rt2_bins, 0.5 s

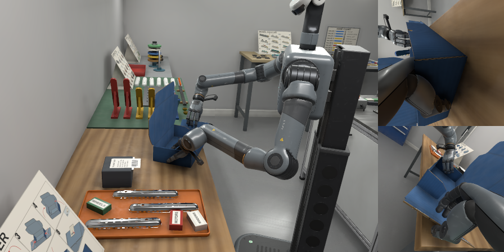R 528 -240 45, 2 23 -97, 4 97 23, 27, tips 17 25 123, 25 68 124, 6 68 125, -14 68 121. L 540 137 23, 71 -1 -70, 8 99 6, 5, tips 16 -23 124, 24 -45 116, 6 -45 112, -13 -44 109. Base. Camera 173 1364 693, 22 -90 -37, -97 -26 5

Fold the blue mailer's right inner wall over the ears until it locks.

0 128 136 131 104 129 132 189 129 129 129 128 128 128 128 128 128 128 128 128 128 128 128 128 128 128 255 128 128 128 128 128 128 128 128 128 128 128 128 128 128 128
